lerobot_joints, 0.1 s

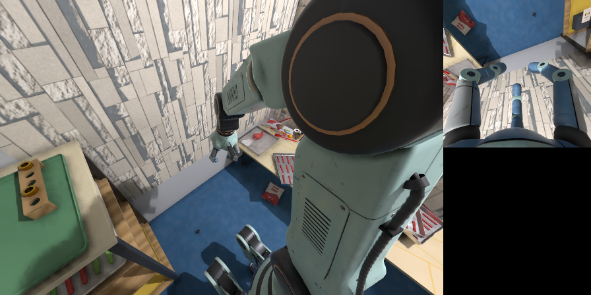R joints 23 -4 123 11 38 -66, 388 -139 774, 18 -4 -98, 80 60 12, 44, tips 0 -30 147, 26 15 147, -26 15 147. Torso joints 18. Base. Camera 81 154 1263, 49 -48 -73, -69 -72 0
{"j1.pos": 22.7, "j2.pos": -4.0, "j3.pos": 122.7, "j4.pos": 11.1, "j5.pos": 38.4, "j6.pos": -66.1, "grip.pos": 31, "thumb_x.pos": 0.0, "thumb_y.pos": -29.8, "thumb_z.pos": 146.7, "index_x.pos": 26.0, "index_y.pos": 15.1, "index_z.pos": 146.5, "middle_x.pos": -25.7, "middle_y.pos": 14.9, "middle_z.pos": 146.7, "t1.pos": 18.4, "forward.pos": 0.0, "left.pos": 0.0, "turn_left.pos": 0.0}

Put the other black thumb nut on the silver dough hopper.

{"j1.pos": 22.7, "j2.pos": -4.2, "j3.pos": 123.0, "j4.pos": 11.0, "j5.pos": 38.4, "j6.pos": -66.0, "grip.pos": 31, "thumb_x.pos": 0.0, "thumb_y.pos": -30.5, "thumb_z.pos": 146.7, "index_x.pos": 26.1, "index_y.pos": 15.4, "index_z.pos": 147.0, "middle_x.pos": -26.3, "middle_y.pos": 15.0, "middle_z.pos": 146.7, "t1.pos": 8.0, "forward.pos": 0.1, "left.pos": 0.1, "turn_left.pos": 0.0}
